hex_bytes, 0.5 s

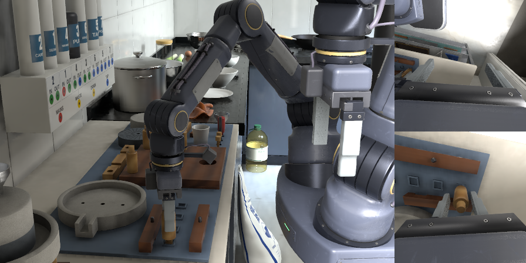R -63 498 958, 0 100 0, 14 0 -99, 44. L 181 229 639, 0 100 0, 4 0 -100, 110. Base. Camera 565, 0 30 95, 100 0 0

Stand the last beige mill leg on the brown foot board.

7FE7F87FE806805802FFD800800800800800800000800800800
